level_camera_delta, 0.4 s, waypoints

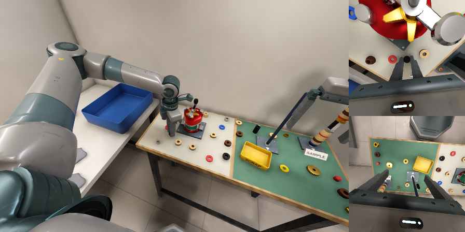R 455 326 283, 0 100 0, -90 0 44, 128. L -17 516 443, 0 100 0, 41 0 -91, 23. Base. Camera 1319, 0 68 74, 100 0 0

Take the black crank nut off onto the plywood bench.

R500500500 L500505500500500499477 B500500500
